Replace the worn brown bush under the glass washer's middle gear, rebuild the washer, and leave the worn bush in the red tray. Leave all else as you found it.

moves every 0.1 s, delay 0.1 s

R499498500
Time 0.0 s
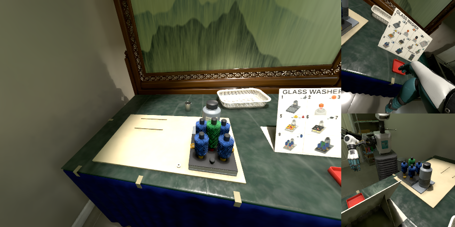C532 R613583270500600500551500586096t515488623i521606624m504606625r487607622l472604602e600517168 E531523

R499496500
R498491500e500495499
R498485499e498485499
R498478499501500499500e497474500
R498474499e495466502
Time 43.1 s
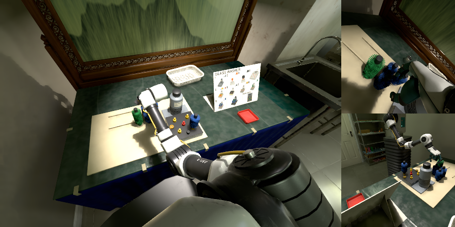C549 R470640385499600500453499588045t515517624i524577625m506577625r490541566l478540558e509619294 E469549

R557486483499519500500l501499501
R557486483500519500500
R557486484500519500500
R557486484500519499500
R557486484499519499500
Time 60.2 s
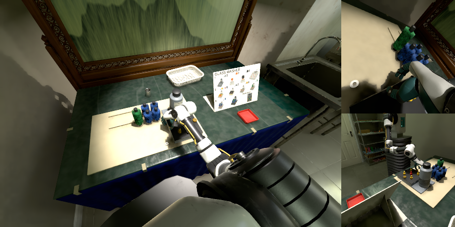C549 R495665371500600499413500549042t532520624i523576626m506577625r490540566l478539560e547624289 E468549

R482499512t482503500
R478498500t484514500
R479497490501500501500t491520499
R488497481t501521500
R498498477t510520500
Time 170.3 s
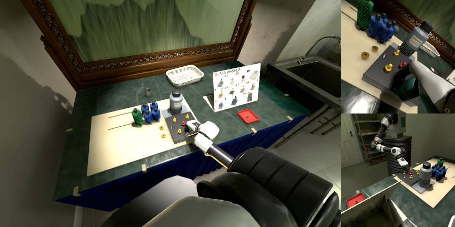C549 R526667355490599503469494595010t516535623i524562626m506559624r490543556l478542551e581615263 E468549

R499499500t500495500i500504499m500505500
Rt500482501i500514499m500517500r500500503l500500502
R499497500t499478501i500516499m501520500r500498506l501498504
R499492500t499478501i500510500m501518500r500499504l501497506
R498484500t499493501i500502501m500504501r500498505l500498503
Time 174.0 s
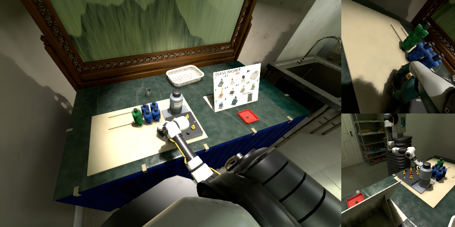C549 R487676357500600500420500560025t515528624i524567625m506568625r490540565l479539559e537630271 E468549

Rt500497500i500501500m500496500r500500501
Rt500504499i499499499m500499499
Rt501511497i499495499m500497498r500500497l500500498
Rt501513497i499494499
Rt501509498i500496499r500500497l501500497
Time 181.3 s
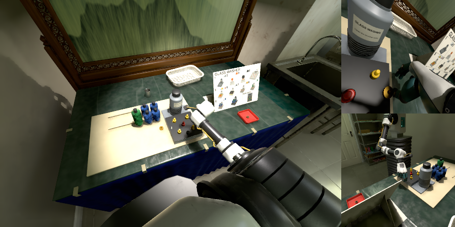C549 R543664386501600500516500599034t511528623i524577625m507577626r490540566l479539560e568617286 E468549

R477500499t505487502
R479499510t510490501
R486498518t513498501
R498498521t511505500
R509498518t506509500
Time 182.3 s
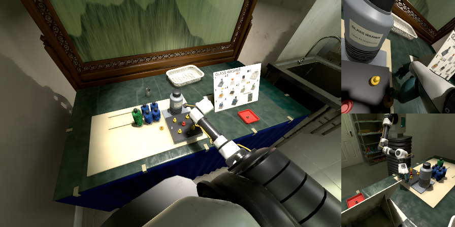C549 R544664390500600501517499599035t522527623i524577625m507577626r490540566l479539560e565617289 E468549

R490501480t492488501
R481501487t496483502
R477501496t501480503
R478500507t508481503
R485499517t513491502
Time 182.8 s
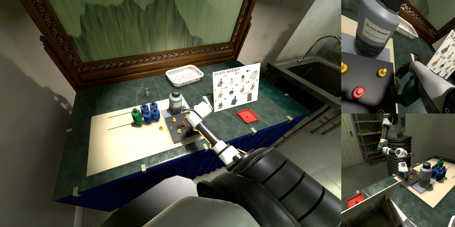C549 R538665385501600500516500599050t504512623i524577625m507577626r490540566l479539560e564619285 E468549

R497499521t512501501
R508499518t509507501
R517499509t504511500
R520498500t499514500
R518499488t495513500
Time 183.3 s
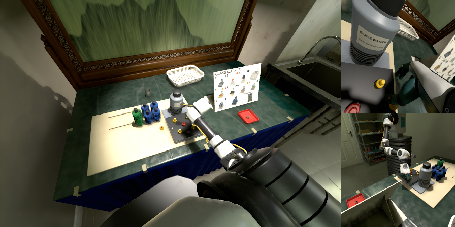C549 R541665392500600500517500599054t528508624i524577625m507577626r490540566l479539560e561619290 E468549

R513499481t487510500
R503500478t485502500
R493501479t484492501
R482501486t487484502
R478500494t490476504
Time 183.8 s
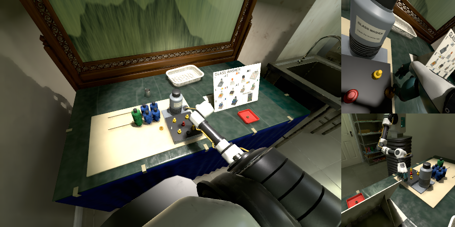C549 R542665386500600501517499599023t515539620i524577625m507577626r490540566l479539560e567618285 E468549

R479500504t497470505
R485501510t502466505
R495501513t508464505
R503501511t513466504
R512502504t518469503
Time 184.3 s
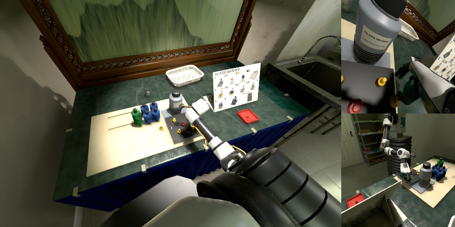C549 R538664391501600501515499599039t498523622i524577625m507577626r490540566l479539560e559620289 E468549

R515502495t522474501
R514503484t523478500
R507503477t520480499
R497503472t516481498
R487501472t515487498
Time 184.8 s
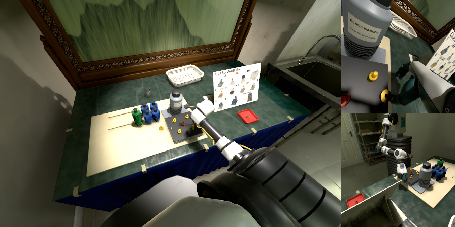C549 R544665387501600500516500599058t517504625i524577625m507577626r490540566l479539560e567617288 E468549

R483498478t504504500
R485499484t491516501
R490500492t491518501
R496500496t492515500
Rt494508500
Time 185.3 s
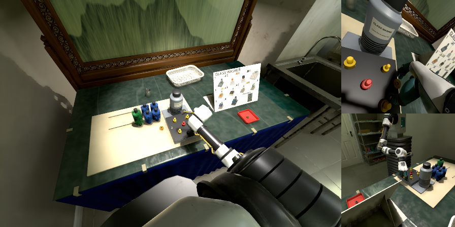C549 R539665380500600500516500599049t519513625i524577625m507577626r490540566l479539560e567620281 E469549

Rt496503500
Rt498500500
R503498504t500499500
R509498510
R504498513
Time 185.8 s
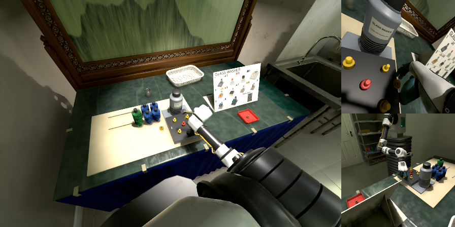C549 R540665381500600500516500599044t515518624i524577625m507577626r490540566l479539560e567619281 E468549

R491499512
R483499512
R484498516
R494498520t504507500
R504498521t503510499
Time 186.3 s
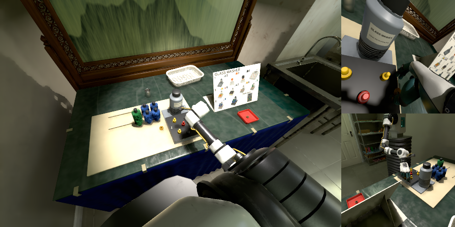C549 R537665388500600500516500599052t515510625i524577625m507577626r490540566l479539560e561620287 E468549

R514499514t500512499
R520498505t497510499
R520499492500500500500
R514498483t496501500
R503499479t496497500
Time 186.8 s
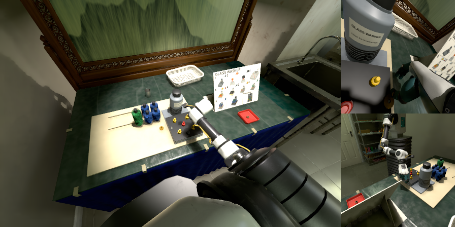C549 R543665390500600500517500599037t517525623i524577625m507577626r490540566l479539560e564618289 E468549

R493499479t497494501
R484500485t500490502
R478500494t503487502
R477499505t508488502
R481498515t512494501
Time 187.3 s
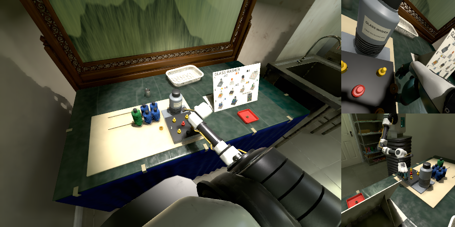C549 R539666385500600500516500599047t506515624i524577625m507577626r490540566l479539560e565619285 E468549

R493498520t512501501
R504499521t508506500
R514499513t503507500
R519498504t499507500
R519498492t496506500
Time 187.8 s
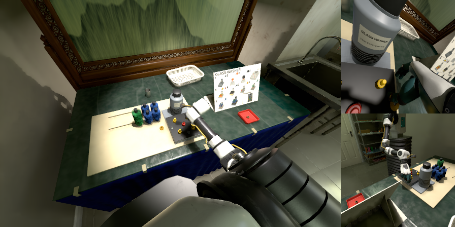C549 R540666392499600500517500599047t523515625i524577625m507577626r490540566l479539560e560619290 E469549

R515499483t493502500
R506500476t491498500
R496501473t490491500
R488501473t492485501
R482501476t497480502
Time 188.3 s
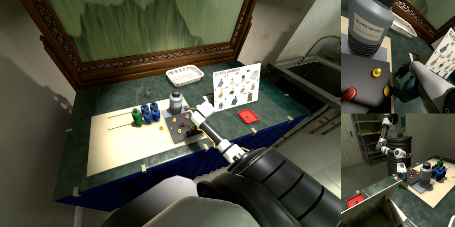C549 R543665385500600500517500599031t511530622i524577625m507577626r490540566l479539560e568617285 E468549

R484499484t502484502
R491499493t503496501
Rt504503500
Rt503505500
hold
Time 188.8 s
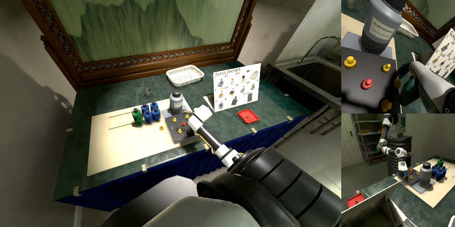C549 R539666380500600500517500599047t514515624i524577625m507577626r490540566l479539560e567620281 E469549

hold
R499498499500483500500t500502500i500498500m500498500
R499499499500466500500t500503500m500497499
R500499500501455500500t501509499i499496500m499495499r500500498l500501498
R500499500500454500500t500503500i500499500m500498500r500500499l501500500
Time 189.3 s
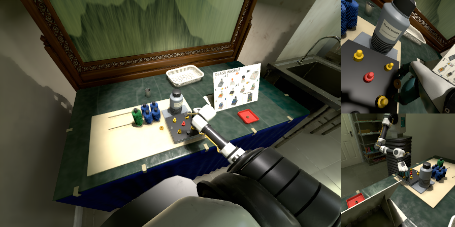C549 R539666380500600500490500599041t515519624i524575625m507574625r490540566l479539560e573616282 E469549

R500498500500455500500t500499500m500501500r500500501
R500497500500456500500r500500501l500500501
R500498500500458501500
R500498500500459501500
R499497500500467501500
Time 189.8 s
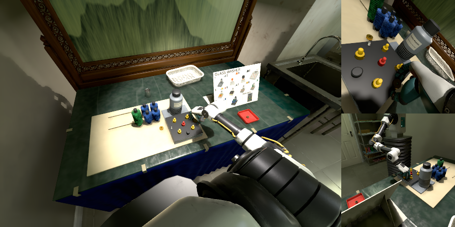C549 R539666380501600500427501568040t515519624i524574625m507575625r490540566l478539560e584604290 E468549

R499497500501481501500
R499497499
R499498498500499500500
R499498499
hold
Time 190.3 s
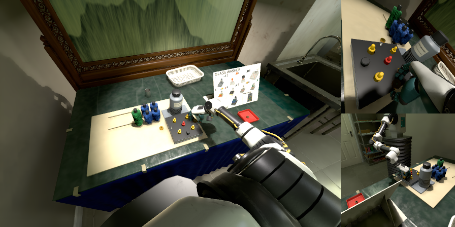C549 R539666380500600500413500549040t515519624i524574625m507575625r490540566l478539560e583601295 E468549

hold
Rt500506500i500494500m500495500
Rt500512500i500488500m500489500
Rt500512500i500488500m500489500
Rt500503500i500499500m500499500
Rt501510497i499496498m500497498r500500498l501500498
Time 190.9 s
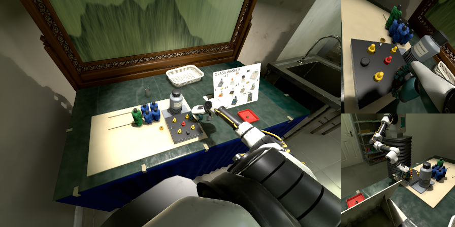C549 R539666380500600500413500549022t515528624i524565626m507565625r490540566l478539560e583601295 E468549

R499499499500502500500t502521492i498491496m499492496r500500497
R499499499500511500500t503526490i498487496m499489495r500500497l501500497
R499498499500522500500r500500497
R498498499500529500500t504525491i498486496m500490497r500500497l501500497
R498498499500530500500t504524491r500500497
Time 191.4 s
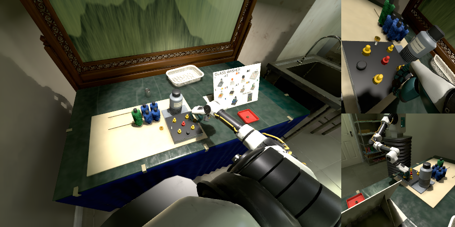C549 R539666380500600500423500564018t514531623i524565625m506564624r490540562l479539556e584602292 E468549

R498498499500530500500r500500497l500500498
R498498499500531500500t505525491r500500497l500500498
R498498499500531499500
R499498500500531499500t506525491m499490496r500501498l500501498
R499498500500530499500
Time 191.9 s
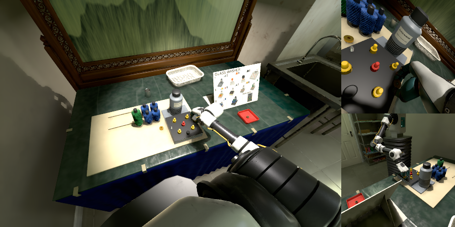C549 R539666380500600500464500593018t512531623i524564625m506564624r490540558l479539553e581609285 E468549

R499498499500490500500
Rt506525491r500501499l500501499
hold
hold
Rr499501499l500501499
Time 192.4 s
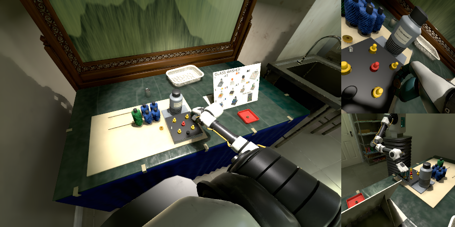C549 R539666380500600500460500592018t515531624i524565625m505563624r490541557l478541551e581609284 E468549

R498498499500506500500t503522492i498487495m501492496
R498498499500516500500t503524491i498485495m501491496r499501499
R498498499500525500500r500501499
R498498500500529499500m500490496
R498498500500530499500t506524491r500501500
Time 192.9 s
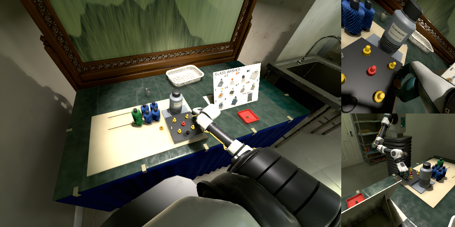C549 R539666380499600500481500598018t513531623i524564625m507564624r490542556l478542550e578612283 E468549

R498498500500529499500
R498498500500530500500
R498498500500530500500
R498498500500530499500
R498498500500529499500
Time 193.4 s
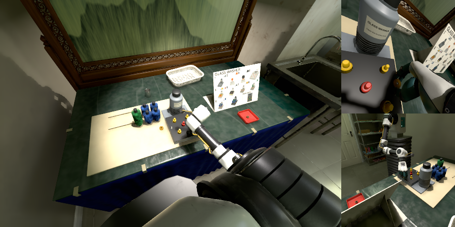C549 R539666380499600500529500596018t512531623i524564625m507564624r490543556l478542550e564621281 E468549

R499498499500499500500t509524491i497487496m499488495
hold
R500498499t511524491
hold
hold
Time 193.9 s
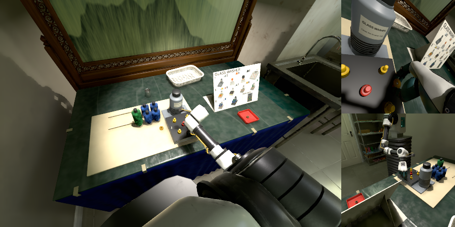C549 R539666380499600500532500595018t513531624i524564625m506564624r490543556l478542550e561622281 E468549

R498498500500508499500
R498498500500516499500
R498498500500522499500
R499498500500523500500
R499498500500522500500
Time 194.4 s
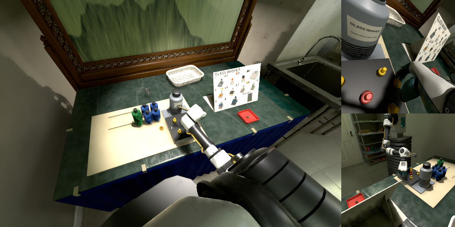C549 R539666380500600500551500586018t512531623i524564625m506564624r490543556l478542550e556623282 E468549

R499498500500521500500t511525491i498486495
R499498500500515499500
R499498499500495500500
R500498499t514525490
hold
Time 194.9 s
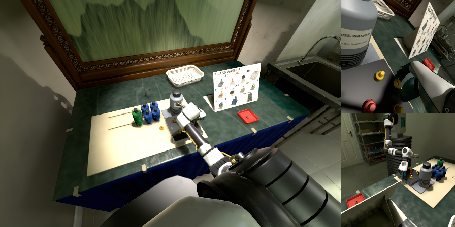C549 R539666380500600500566500575018t510531623i524563625m507565624r490543556l478542550e550624285 E468549

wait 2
R499498500500500500500t508516495i498492497m499493497
Rt501503500i500498500m500499500
Rt500498500i500502500m500502500
Rt500496500i500504500m500504500
R499498499t502492500i500508500m500508500r500499501l500499501
R499497499t503487500i500511500m500512500r500499502l501497503
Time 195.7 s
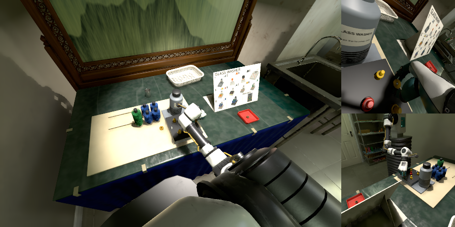C549 R539666380499600500560500580023t511528624i525566625m506566624r490543556l478542550e552624284 E468549

R499490499t502491500i499508500m500507500r500498506l500499504
R498482499500499500500m500503500r500499504l501498504
R494475498500494500500t501500500r500499507l501499505
R488474497500488499500
R480480496500483499500l500501503
